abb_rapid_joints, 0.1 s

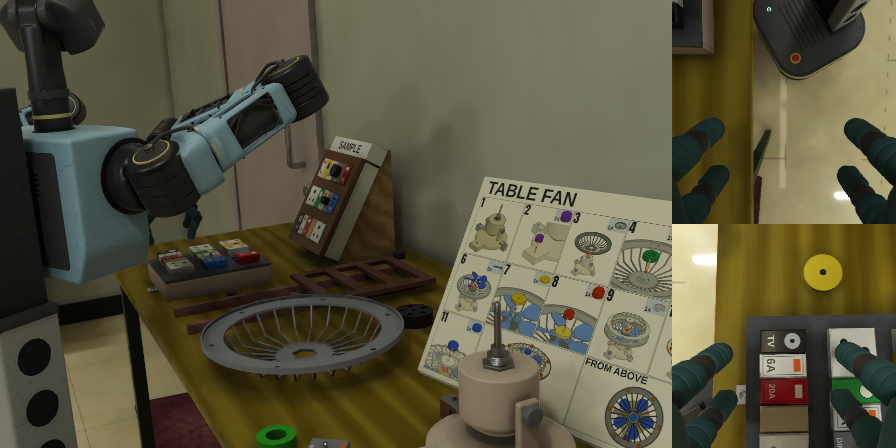R joints 117 20 -105 128 84 -53 143, 334 72 113, 24 39 -89, 86 -51 0, 67, tips 19 -41 131, 19 41 131, -19 42 131, -19 -42 131. L joints 131 94 -114 134 116 -101 15, 293 287 150, -13 -23 -97, -87 50 0, 78, tips 19 47 131, 19 -47 131, -19 -47 131, -19 47 131. Torso joints 597. Base. Camera -727 -1148 481, 78 58 -23, 59 -81 -6
T_ROB_R: MoveAbsJ [116.5,20.3,-104.6,128.1,84.3,-53.1,143.3], vmax, fine, tool0;
T_ROB_R: g_MoveTo 66.6;
T_ROB_R: Set_thumb [18.6,-41.4,131.3];
T_ROB_R: Set_index [18.6,41.4,131.0];
T_ROB_R: Set_middle [-18.6,41.6,131.3];
T_ROB_R: Set_ring [-18.6,-41.8,131.3];
T_ROB_L: MoveAbsJ [131.4,93.7,-113.6,133.9,115.7,-100.7,15.5], vmax, fine, tool0;
T_ROB_L: g_MoveTo 78.0;
T_ROB_L: Set_thumb [19.0,47.4,131.1];
T_ROB_L: Set_index [18.6,-46.8,130.9];
T_ROB_L: Set_middle [-18.6,-47.3,131.0];
T_ROB_L: Set_ring [-18.6,46.9,131.3];
Set_torso [597.3];
Set_base [0.0,0.0,0.0];

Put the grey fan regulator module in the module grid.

T_ROB_R: MoveAbsJ [117.1,25.3,-104.8,130.6,85.1,-53.2,142.5], vmax, fine, tool0;
T_ROB_R: g_MoveTo 48.2;
T_ROB_R: Set_thumb [18.6,-30.9,131.3];
T_ROB_R: Set_index [18.6,30.4,131.0];
T_ROB_R: Set_middle [-18.6,31.1,131.3];
T_ROB_R: Set_ring [-18.6,-31.3,131.3];
T_ROB_L: MoveAbsJ [131.5,93.6,-113.6,134.0,115.8,-100.7,15.6], vmax, fine, tool0;
T_ROB_L: g_MoveTo 78.4;
T_ROB_L: Set_thumb [19.0,47.5,131.1];
T_ROB_L: Set_index [18.6,-47.1,130.9];
T_ROB_L: Set_middle [-18.6,-47.4,131.1];
T_ROB_L: Set_ring [-18.6,46.3,131.3];
